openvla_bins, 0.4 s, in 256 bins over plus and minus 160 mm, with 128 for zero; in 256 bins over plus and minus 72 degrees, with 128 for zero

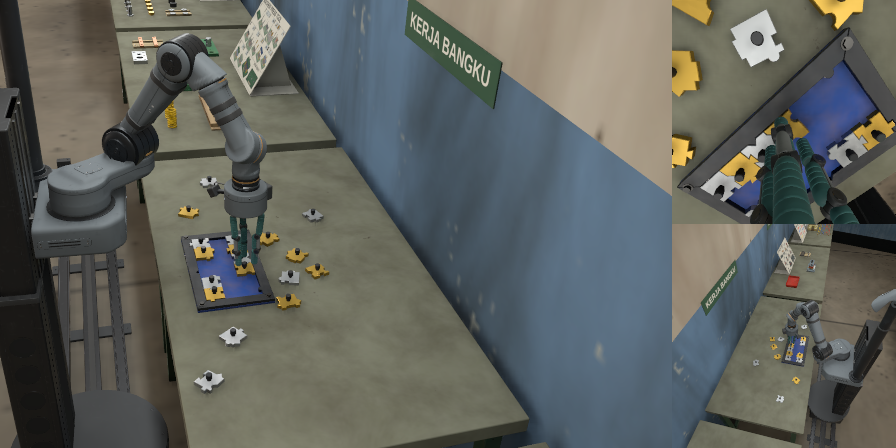R -221 80 1838, -7 85 52, 29 52 -81, 29. Base. Camera 1074, 6 -85 -52

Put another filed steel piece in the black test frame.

159 94 171 128 125 126 58 128 128 128
